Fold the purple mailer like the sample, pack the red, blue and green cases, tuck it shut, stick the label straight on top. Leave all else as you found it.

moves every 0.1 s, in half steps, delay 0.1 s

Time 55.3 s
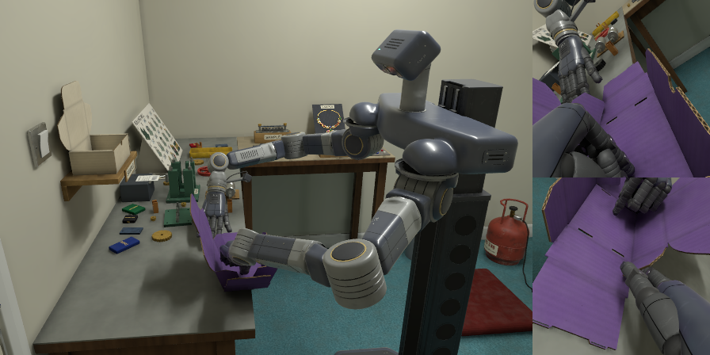C521 R469667551499600499490499400029t554605574i526643597m505653602r483642601l460623585e535610619 L486665493494597524525525407000t521456580i518454624m506457575r490459566l478461560e542603399

R563490472502534498500e543482534 L504524496i499497501
R562490464500532500500t501500500i503501499e536480527
R566488460500530500500l500501499e528474523 Li499496501
R565492454500528502500e515472513
R548502442503526506500i502501499l500502498 Li499495501
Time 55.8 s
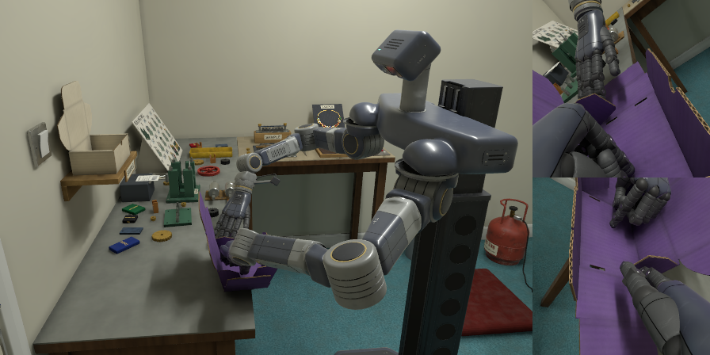C521 R487665543499600501460500408029t556604574i527643597m503653603r483642601l460622586e544603626 L486665493494597525525525406000t521456580i517454624m506457575r490459566l478461560e542603399

R526510436507522511500i499500500l499502498
R507516446507514513500m502501498
R496512474505506511500
R501500514500498500500m501501498l500499500e507486507
R507486549493492489500m500501500l501499501
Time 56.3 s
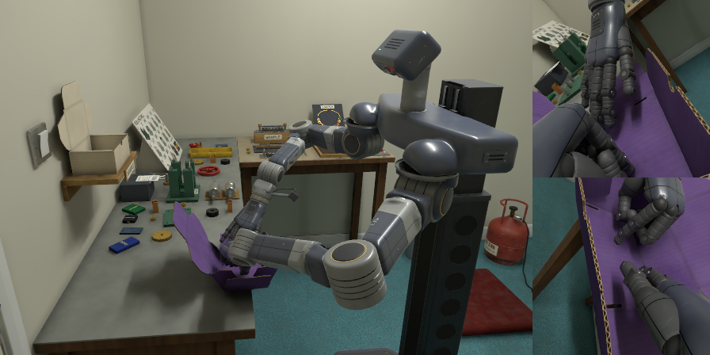C521 R491667532491599506448500414029t556604574i526644597m505653602r483642601l460624584e539601623 L486665493494597525525525407000t521456580i517454624m506457575r490459566l478461560e542603399

R509480575491488485500m500500501 Li499494502
R506482589493484487500m499500500
R503490597497478492500m499499500
R511500593496472498500
R539508578494468501500
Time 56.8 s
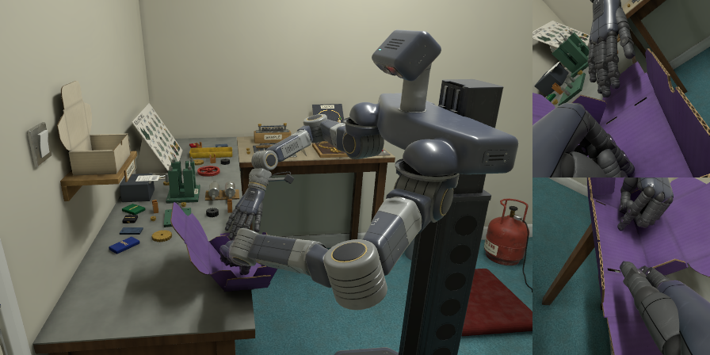C521 R494663553500600500462500408029t555604574i526644597m504653602r483642601l460623585e558602632 L487665493494597525525525407000t521456580i517453624m506457575r490459566l478461560e542603399

R565514558492466501500e583532514
R582520542490466501500e584528508 Li499494501
R579522516490468501500e566526502
R553520471494470501500e513524495
R511516447498472500500e453514491
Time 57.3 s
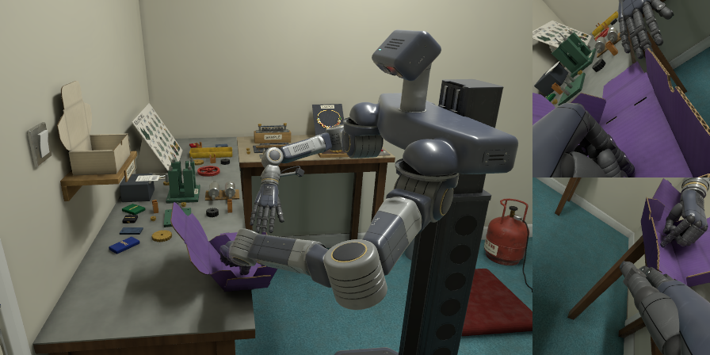C521 R510667565499600491488491401029t555604574i526644597m504653602r483642601l461623585e575609634 L487665493494597524525525406000t521456580i517453624m506457575r490459566l478461560e542603399

R460508460504472498500e407502487
R429498481506470503500e395496480
R427494489505470511500e414496478
R435494488502472518500e436498478
R441494486502474524500r498503496e450500479
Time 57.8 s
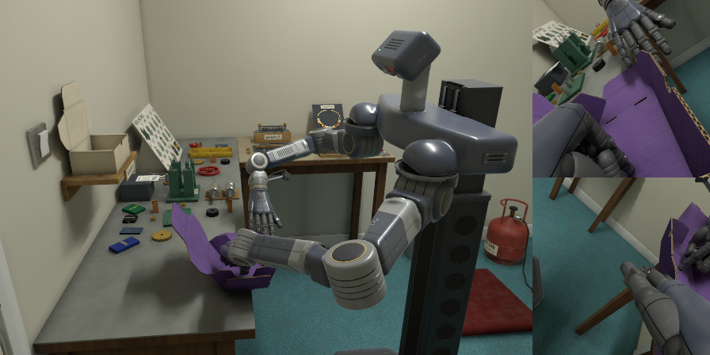C521 R499669556496600492519493402029t555604574i526644597m504653602r485642602l461623585e552610628 L486665493494597524525525406000t521456580i517454624m506457575r490459566l478461560e542603399

R447492483502476526500r497504495e461500482
R450488479499478528500r496504494e467504483
R452484475497478528500e473504485 Li499493502
R454486474495478528500r496504494e473506483 Li498492502
R458486472495480528500r496504493e479506486 Li498491502
